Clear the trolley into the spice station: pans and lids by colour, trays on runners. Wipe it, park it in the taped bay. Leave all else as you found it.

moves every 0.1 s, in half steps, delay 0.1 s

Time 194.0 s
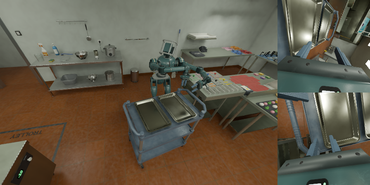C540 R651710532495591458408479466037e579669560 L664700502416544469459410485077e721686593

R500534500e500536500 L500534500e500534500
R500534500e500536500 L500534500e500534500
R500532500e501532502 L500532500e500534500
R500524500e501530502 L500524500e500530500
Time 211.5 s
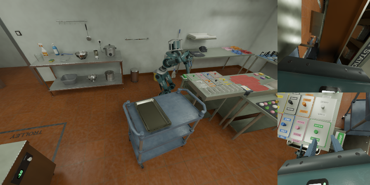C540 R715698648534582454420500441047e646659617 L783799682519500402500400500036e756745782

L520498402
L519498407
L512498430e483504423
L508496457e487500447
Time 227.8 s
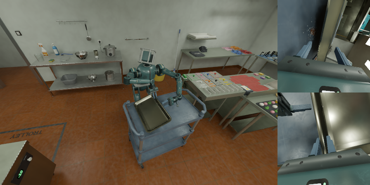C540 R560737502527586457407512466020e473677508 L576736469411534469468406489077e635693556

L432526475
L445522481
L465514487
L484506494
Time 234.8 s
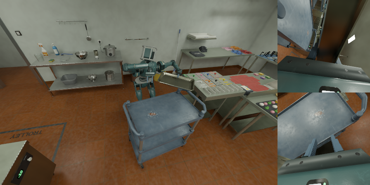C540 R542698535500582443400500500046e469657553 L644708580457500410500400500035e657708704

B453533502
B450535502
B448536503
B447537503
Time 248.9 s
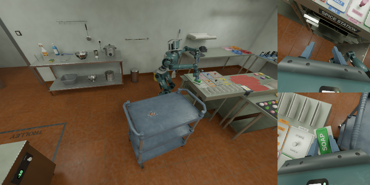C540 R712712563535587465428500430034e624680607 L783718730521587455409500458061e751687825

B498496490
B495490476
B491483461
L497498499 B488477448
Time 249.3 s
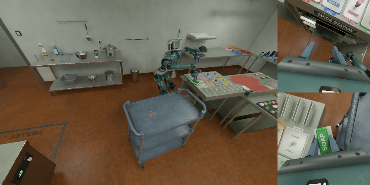C540 R701712559533587463425500434034e618680607 L780718722518587453407500463061e752687821

B486474439
R498500501500498500500 B485472433
B484471432
B485472435
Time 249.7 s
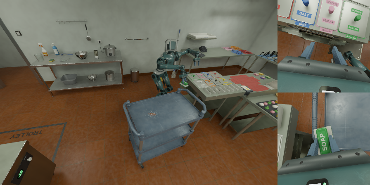C540 R646712545524587457413500451034e573681612 L760718688508587451401500484061e753687788

B487475441
R503498501 B489480451
B492486465
B495491479
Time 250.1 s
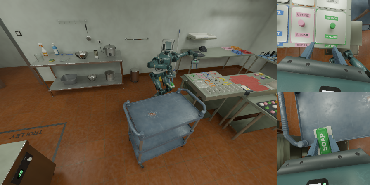C540 R607712544518587454406500465034e546681620 L741718667501587450400500499061e750687767

B499496493
B504497501
B508493501
B512488500
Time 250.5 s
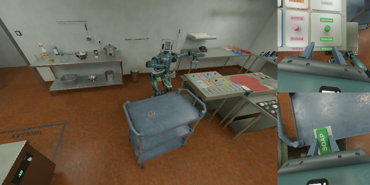C540 R605712543517587453406500466034e543680620 L740718665500586450400500500061e750687765

B515483500
B519479500
B523475500
B526472501
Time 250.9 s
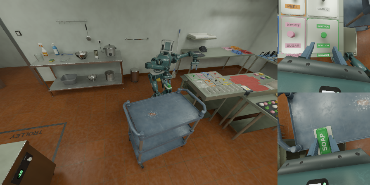C540 R601712532517587453406500466034e541680611 L736718654500586450400500500061e747687756

B528470501
B531467500
B532465500
B533464501
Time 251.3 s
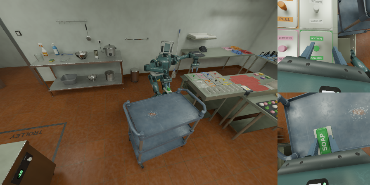C540 R596712514517587453406500466034e535680594 L731718636500586450400500500061e742687738

B534464501
B535464500
B534464500
B533465501
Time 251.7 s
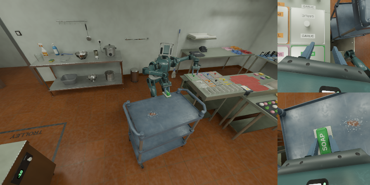C540 R589712490517587453406500466034e528680567 L724718612500587450400500500061e733687712

B532466501
B529468500
B526471500
B524475501
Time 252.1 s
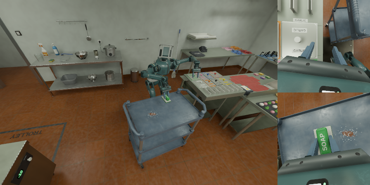C540 R583712471517587454406500466034e522680548 L718718593500587450400500500061e728687694

B521478501
B517482500
B514485500
B510489500
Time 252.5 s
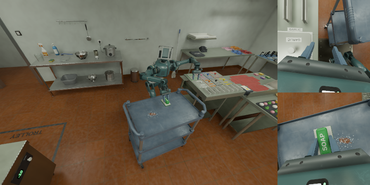C540 R580712461517587454406500466034e519680539 L715718583500587450400500500061e725687685

B506494500
hold
hold
hold
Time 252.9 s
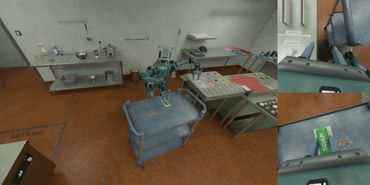C540 R580712458517587453406500466034e518680535 L714718581500587450400500500061e724687680

hold
R501536502
R502572503
R499588503
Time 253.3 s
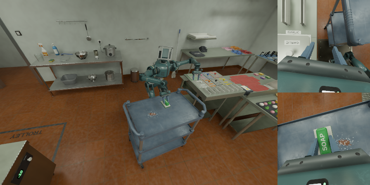C540 R580720458517587453406500466034e517683535 L714718581500587450400500500061e724687681

R500586504
R500584504
R500584504
R500584504e498522497
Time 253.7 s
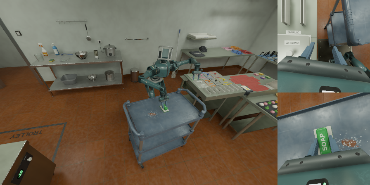C540 R580737459517587453406500466034e515689534 L714718580500587450400500500061e724687680

R502578503e501518497
R501558502e502512499
R501536502
R501520502
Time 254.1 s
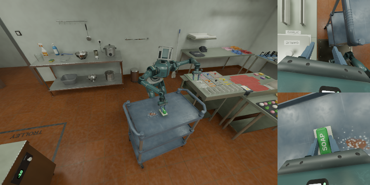C540 R580752459517587453406500465034e515693534 L714718580500587450400500500061e724688680

R500520500
R500512500
R500504500
hold
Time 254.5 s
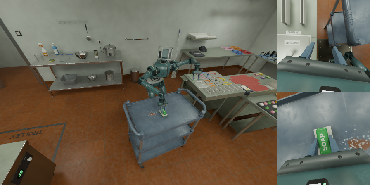C540 R580755459517587453406500465034e515694534 L714718580500587450400500500061e724688680

hold
hold
R500504500
R500508500
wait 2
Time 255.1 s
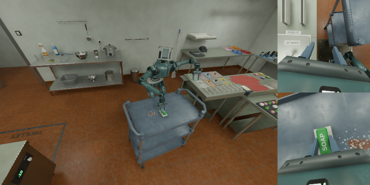C540 R580756459517587453406499465034e516694533 L714718581500587450400500500061e724688680

R498506501
R493508497
R466510488
R434508476
R421508470
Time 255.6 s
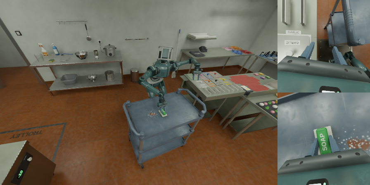C540 R578756458516587453406499465034e514695534 L714718581500586450400500500061e724688680

R420508468
R420508468499500498500
R420508468
R418508469
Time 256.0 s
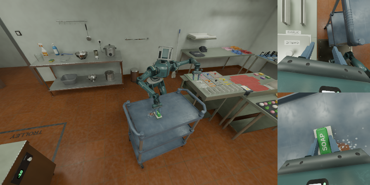C540 R561756452517587454406500465034e508697537 L714718581500586450400500500061e724688680

R418508469e483502514
R421508470
R418508469
R418508469
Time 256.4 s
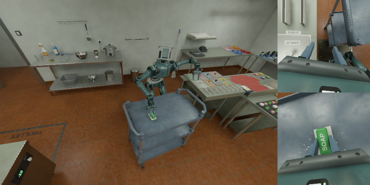C540 R542756445517587454406500465034e505698539 L714718581500586450400500500061e724687680

R420508475497502499500
R429508505
R438508537499500498500
R452508559
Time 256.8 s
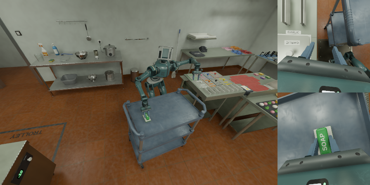C540 R528756443516587453406499466034e503699541 L714718581500587450400500500061e724687680

R466508572
R493508574
R519508566
R548508552
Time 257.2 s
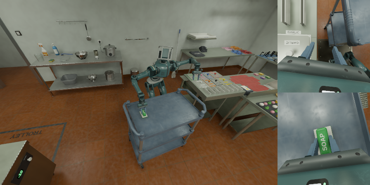C540 R521756457517587453406499466034e490701554 L714718581500586450400500500061e724687680

R568508539
R577508531
R580508532
R580508532
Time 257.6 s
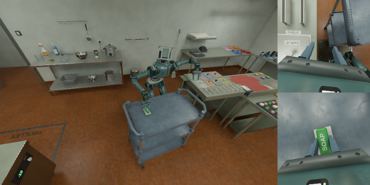C540 R534756466516587453406499466034e488701556 L714718581500587450400500500061e724687680

R579508530
R579508530
R577508531e520492475 Le500502500
R579508530e525490472
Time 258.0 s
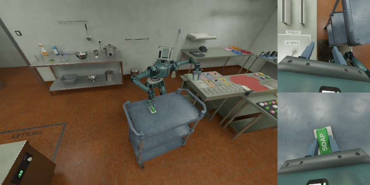C540 R551756472516587453406499466034e491701552 L714718581500587450400500500061e724687680

R573502529e526490474
R545472518
R517436508
R503414501
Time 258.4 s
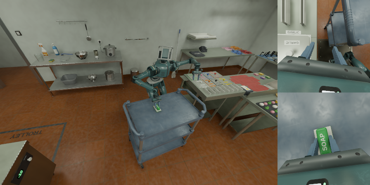C540 R566752477517586453406500466034e496698548 L714718580500587450400500500061e724688680

R501412502
R509414506501502502500
R519416514503508501500
R543430534504518500500
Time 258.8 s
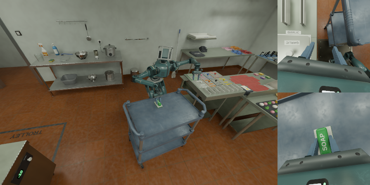C540 R567735478517587453406500467034e497695547 L714718580500587450400500500061e724688680

R571444554506528501500e552460462
R581456562507534503500e567450457
R582462564506534501500e578448459
R584464567506536501500
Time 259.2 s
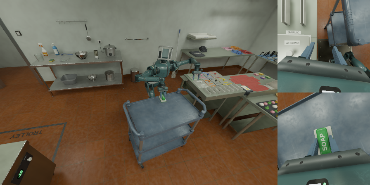C540 R580721488507589454401501485034e507687540 L714718580500587450400500500061e724688680

R584468567506536501500
R587472568503536501500
R587476568501538502500
R588478570501538502500e616438499
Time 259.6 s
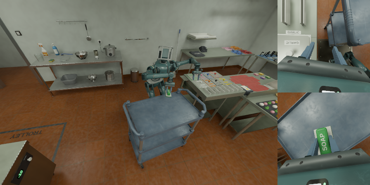C540 R599714503494590457401500513034e528676532 L714718580500587450400500500061e724688680

R587482568500536500500e612420523
R587486568498538501500e616420539
R587490568497538502500e620430553
R589494568495538503500e622450557
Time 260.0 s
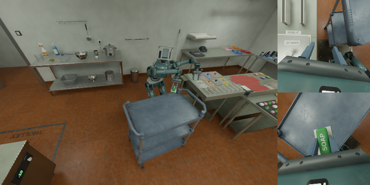C540 R619710518481590460409499541034e555661536 L714718581500587450400500500061e724688680

R588498570494536502500e620470561
R587502568494534502500e616484566
R578504562494532502500e603496567
R548504538497520502500e565498549
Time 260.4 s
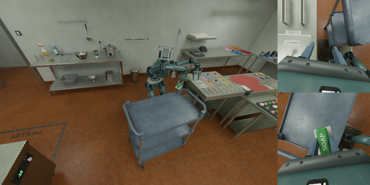C540 R639709534468587464424499565034e582653550 L714718580500587450400500500061e724688680

R519502514e526494526
hold
R500500500499500498500
hold
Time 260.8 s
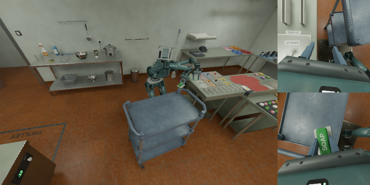C540 R645710539464587465430500572034e591652557 L714718580500587450400500500061e724688680

hold
hold
hold
B499500505
B498501514
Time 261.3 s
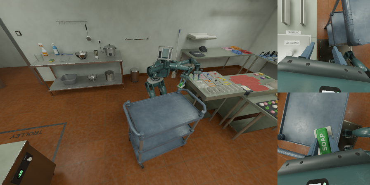C540 R646710539464587465430500572034e591652557 L714718580500587450400500500061e724688680

B497501525
B496502534
B495502543
B493502552
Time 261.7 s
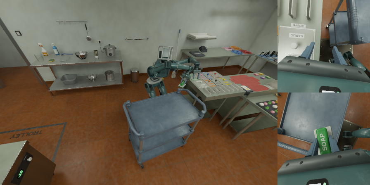C540 R652710544467587463425500567034e597652558 L718718590504587450400500493061e721688691

B492502558
B492502564
B492502570
B491503574
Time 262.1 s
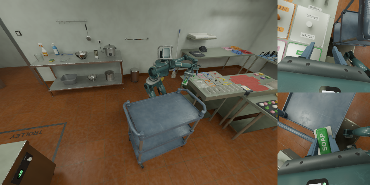C540 R668710559474587457415500552034e611652563 L724718616512587451403500475061e709688716

B490503575
B490503578
B490502579
B490502576
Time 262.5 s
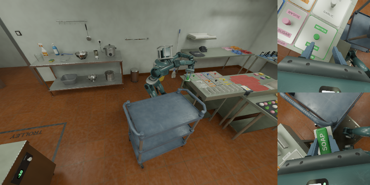C540 R686710586486587452404500528034e631652576 L725718656525586456413500451061e680688751

B491503573
B492503569
B492502565
B492502558
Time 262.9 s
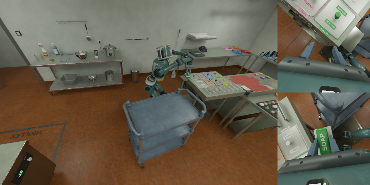C540 R694710609496587450400500508034e641652587 L718718686533586462425500434061e660688767

B494502550
B495502542
B496501533
B497501524
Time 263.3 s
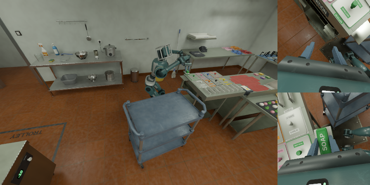C540 R697710630505587450400500491034e649652599 L708718709539586468437500422061e635688780

B498500514
hold
hold
hold
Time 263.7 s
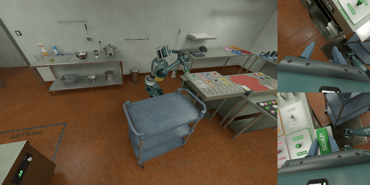C540 R697710634507587450401500487034e650652601 L705718714540586470440500420061e631688782

hold
hold
hold
R502542503
R505586504
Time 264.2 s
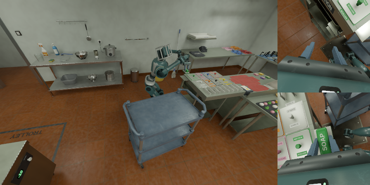C540 R697711634507587451401501488034e651653601 L705718714540587470440500420061e631688782

R506602506
R505596504
R502568503
R501538502
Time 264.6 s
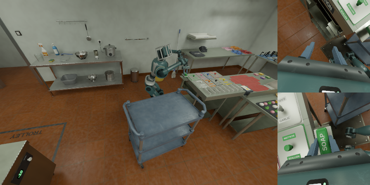C540 R698730635506586450401500488034e656660603 L705718714540587470440500420061e631688782

R498524501
R498522501
R500514500
hold
